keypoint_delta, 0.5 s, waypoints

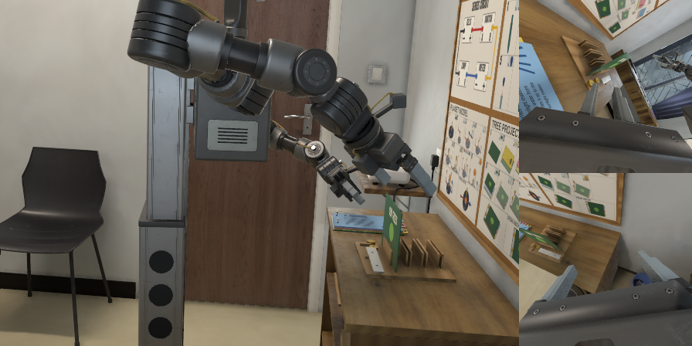R 278 229 1054, 68 67 31, 47 -7 -88, 110. L 319 431 1744, 30 19 -93, -63 -69 -35, 25. Base. Camera 544, 1 21 98, 100 -5 0

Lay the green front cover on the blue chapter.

R500500500 L560473442426566509462534498 B500500500
